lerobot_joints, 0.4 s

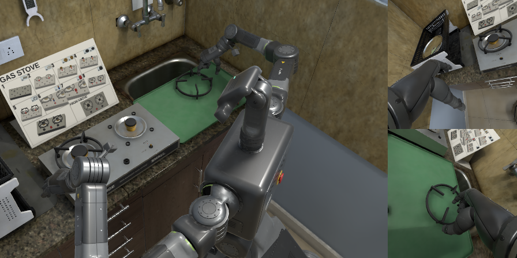R joints 88 87 -97 64 131 -65 -73, 398 -616 908, 1 0 -100, 80 60 0, 46, tips 15 5 124, 15 88 126, 6 43 74, -10 40 66, -21 39 59. L joints 89 75 -54 127 80 -93 48, 394 307 1112, 0 0 -100, -100 0 0, 96, tips 15 12 123, 21 -106 124, 4 -106 125, -13 -107 122, -28 -104 102. Torso joints 281. Base. Camera -129 724 2039, 27 -63 -72, -89 -45 6
{"right_j1.pos": 88.3, "right_j2.pos": 87.4, "right_j3.pos": -96.5, "right_j4.pos": 63.5, "right_j5.pos": 130.6, "right_j6.pos": -64.7, "right_j7.pos": -72.7, "right_grip.pos": 48, "right_thumb_x.pos": 14.9, "right_thumb_y.pos": 4.7, "right_thumb_z.pos": 124.5, "right_index_x.pos": 15.0, "right_index_y.pos": 88.2, "right_index_z.pos": 125.7, "right_middle_x.pos": 6.3, "right_middle_y.pos": 43.4, "right_middle_z.pos": 74.2, "right_ring_x.pos": -9.7, "right_ring_y.pos": 39.9, "right_ring_z.pos": 65.8, "right_little_x.pos": -21.3, "right_little_y.pos": 38.6, "right_little_z.pos": 59.4, "left_j1.pos": 89.4, "left_j2.pos": 75.0, "left_j3.pos": -53.8, "left_j4.pos": 126.6, "left_j5.pos": 80.4, "left_j6.pos": -93.2, "left_j7.pos": 48.2, "left_grip.pos": 100, "left_thumb_x.pos": 15.1, "left_thumb_y.pos": 12.0, "left_thumb_z.pos": 123.1, "left_index_x.pos": 21.1, "left_index_y.pos": -105.7, "left_index_z.pos": 124.2, "left_middle_x.pos": 4.0, "left_middle_y.pos": -106.2, "left_middle_z.pos": 125.3, "left_ring_x.pos": -12.5, "left_ring_y.pos": -106.9, "left_ring_z.pos": 121.5, "left_little_x.pos": -28.1, "left_little_y.pos": -104.4, "left_little_z.pos": 102.2, "t1.pos": 281.0, "forward.pos": 0.0, "left.pos": 0.0, "turn_left.pos": 0.0}

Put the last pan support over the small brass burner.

{"right_j1.pos": 86.4, "right_j2.pos": 86.7, "right_j3.pos": -97.3, "right_j4.pos": 62.9, "right_j5.pos": 132.4, "right_j6.pos": -63.0, "right_j7.pos": -74.3, "right_grip.pos": 48, "right_thumb_x.pos": 14.5, "right_thumb_y.pos": 4.3, "right_thumb_z.pos": 124.4, "right_index_x.pos": 14.5, "right_index_y.pos": 88.6, "right_index_z.pos": 125.7, "right_middle_x.pos": 6.3, "right_middle_y.pos": 43.5, "right_middle_z.pos": 73.8, "right_ring_x.pos": -9.7, "right_ring_y.pos": 39.8, "right_ring_z.pos": 65.8, "right_little_x.pos": -20.8, "right_little_y.pos": 38.7, "right_little_z.pos": 58.8, "left_j1.pos": 89.4, "left_j2.pos": 75.0, "left_j3.pos": -53.8, "left_j4.pos": 126.6, "left_j5.pos": 80.4, "left_j6.pos": -93.2, "left_j7.pos": 48.2, "left_grip.pos": 100, "left_thumb_x.pos": 15.1, "left_thumb_y.pos": 12.0, "left_thumb_z.pos": 123.1, "left_index_x.pos": 21.1, "left_index_y.pos": -105.7, "left_index_z.pos": 124.2, "left_middle_x.pos": 4.0, "left_middle_y.pos": -106.2, "left_middle_z.pos": 125.3, "left_ring_x.pos": -12.5, "left_ring_y.pos": -106.9, "left_ring_z.pos": 121.5, "left_little_x.pos": -28.1, "left_little_y.pos": -104.4, "left_little_z.pos": 102.2, "t1.pos": 281.0, "forward.pos": 0.0, "left.pos": -0.1, "turn_left.pos": 0.0}
